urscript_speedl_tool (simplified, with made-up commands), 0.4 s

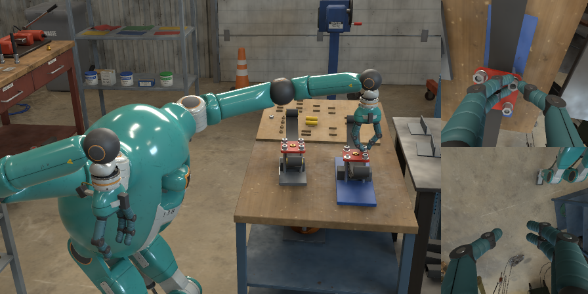R -251 653 950, 0 100 0, 42 0 91, 40, tips 0 -29 145, 12 28 146, -12 28 146. L 470 760 1652, 0 100 1, 100 0 -1, 6, tips 0 12 145, 12 -9 147, -12 -12 146. Base. Camera 886, -1 41 91, 100 4 0

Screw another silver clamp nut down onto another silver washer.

right: speedl(in_tool([0.000, 0.000, 0.000, 0.00, 0.00, 0.00]), a=5)
right: rq_move(173)
right: set_thumb([0.000, 0.000, 0.000])
right: set_index([0.000, 0.000, 0.000])
right: set_middle([0.000, 0.000, 0.000])
left: speedl(in_tool([-0.005, -0.002, 0.000, 0.00, 0.00, 2.01]), a=5)
left: rq_move(255)
left: set_thumb([0.000, 0.000, 0.000])
left: set_index([0.000, 0.000, 0.000])
left: set_middle([0.000, 0.000, 0.000])
set_base([0.000, 0.000, 0.000])
